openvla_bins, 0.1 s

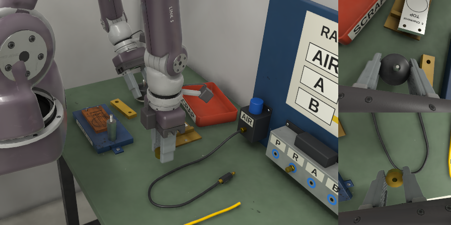R -14 83 875, -4 83 55, 46 51 -73, 30. L -71 -63 1181, 40 92 2, -75 34 -57, 48. Base. Camera 1424, 3 -83 -55

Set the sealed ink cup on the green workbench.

128 128 128 128 128 128 0 128 128 129 128 127 128 102 128 128 128
